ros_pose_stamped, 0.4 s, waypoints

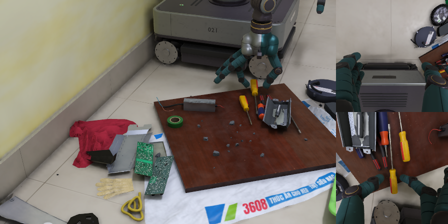R 257 -447 83, 0 1 -100, -98 -21 0, 53, tips 0 -42 231, 37 164 206, 0 39 234, -37 164 206. L 449 -46 338, 0 0 -100, 0 -100 0, 202, tips 0 120 232, 37 -117 234, 0 -117 234, -37 -117 234. Camera 572 -2116 963, -34 78 -52, 92 38 -3
right_pose: {position: {x: 0.2570, y: -0.4474, z: 0.0826}, orientation: {x: -0.777, y: 0.629, z: 0.002, w: 0.002}}
right_gripper: {position: 0.0530}
right_thumb: {thumb_x: 0.0000, thumb_y: -0.0418, thumb_z: 0.2315}
right_index: {index_x: 0.0368, index_y: 0.1640, index_z: 0.2064}
right_middle: {middle_x: 0.0000, middle_y: 0.0394, middle_z: 0.2341}
right_ring: {ring_x: -0.0368, ring_y: 0.1640, ring_z: 0.2064}
left_pose: {position: {x: 0.4491, y: -0.0456, z: 0.3383}, orientation: {x: -1.000, y: 0.000, z: 0.001, w: 0.001}}
left_gripper: {position: 0.2017}
left_thumb: {thumb_x: 0.0000, thumb_y: 0.1196, thumb_z: 0.2318}
left_index: {index_x: 0.0368, index_y: -0.1169, index_z: 0.2345}
left_middle: {middle_x: 0.0000, middle_y: -0.1169, middle_z: 0.2345}
left_ring: {ring_x: -0.0368, ring_y: -0.1169, ring_z: 0.2345}

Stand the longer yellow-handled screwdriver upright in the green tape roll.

right_pose: {position: {x: 0.2541, y: -0.4513, z: 0.0600}, orientation: {x: -0.794, y: 0.608, z: 0.001, w: 0.000}}
right_gripper: {position: 0.0403}
right_thumb: {thumb_x: 0.0000, thumb_y: -0.0353, thumb_z: 0.2319}
right_index: {index_x: 0.0369, index_y: 0.1650, index_z: 0.2064}
right_middle: {middle_x: 0.0000, middle_y: 0.0314, middle_z: 0.2347}
right_ring: {ring_x: -0.0369, ring_y: 0.1650, ring_z: 0.2064}
left_pose: {position: {x: 0.4492, y: -0.0456, z: 0.3381}, orientation: {x: -1.000, y: 0.001, z: 0.001, w: 0.000}}
